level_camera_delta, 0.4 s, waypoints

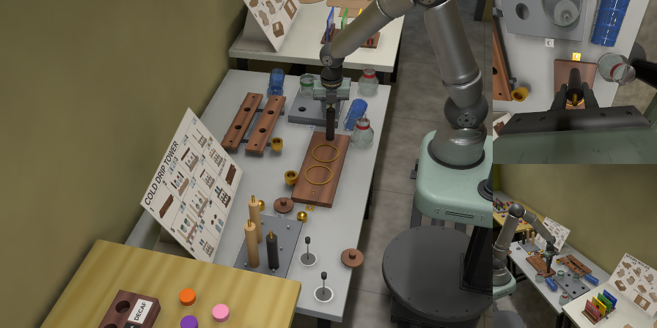R 184 1090 1414, 0 100 0, 99 0 -12, 28. Camera 1217, -6 67 74, 100 8 0

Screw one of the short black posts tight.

R499501501500600500472
